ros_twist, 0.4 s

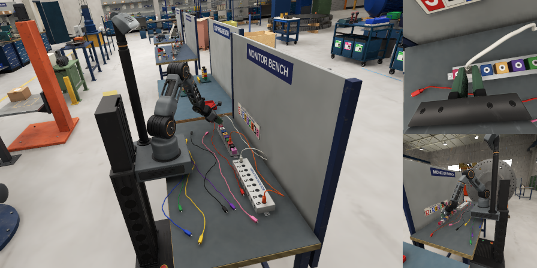R 439 337 95, 71 -1 -71, -1 -100 0, 13. Base. Camera 104 -1137 853, 12 86 -49, 98 -18 -8

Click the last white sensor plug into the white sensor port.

twist: {linear: {x: -0.005, y: -0.001, z: -0.049}, angular: {x: 0.00, y: 0.00, z: 0.00}}
gripper: {position: 0.000}
cmd_vel: {linear: {x: 0.000, y: 0.000}, angular: {z: 0.000}}
